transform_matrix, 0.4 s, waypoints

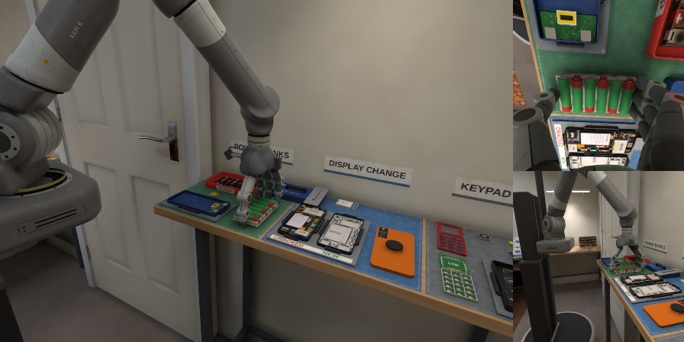R 493 -264 29, 1 0 -100, 99 17 1, 130, tips 0 -82 176, 30 71 178, 0 71 178, -30 71 178. Base. Camera -100 -705 406, 75 56 -35, 61 -79 2
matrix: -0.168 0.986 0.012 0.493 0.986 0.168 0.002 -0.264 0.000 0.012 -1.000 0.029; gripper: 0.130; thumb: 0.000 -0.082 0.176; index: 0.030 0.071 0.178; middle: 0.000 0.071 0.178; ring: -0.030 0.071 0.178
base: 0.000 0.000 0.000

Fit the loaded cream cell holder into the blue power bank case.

matrix: 0.262 0.965 0.013 0.472 0.965 -0.262 0.014 -0.216 0.017 0.009 -1.000 0.051; gripper: 0.115; thumb: 0.000 -0.057 0.179; index: 0.030 0.059 0.179; middle: 0.000 0.059 0.179; ring: -0.030 0.059 0.179
